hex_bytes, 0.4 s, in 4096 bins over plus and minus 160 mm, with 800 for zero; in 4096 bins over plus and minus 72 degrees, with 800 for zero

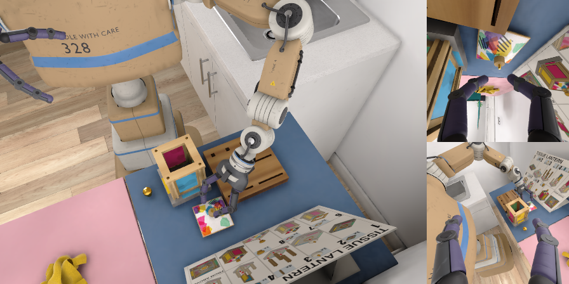R -351 443 462, 82 56 10, -4 23 -97, 126, tips 0 -74 146, 0 74 147. L -38 790 278, -50 74 -44, 66 0 -75, 34, tips 0 26 146, 0 -25 146. Base. Camera 872, -3 85 52, 100 4 0

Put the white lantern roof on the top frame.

8008008008008008000008008008008008008008B68298AF80480E801B9C800800800800800800800800800
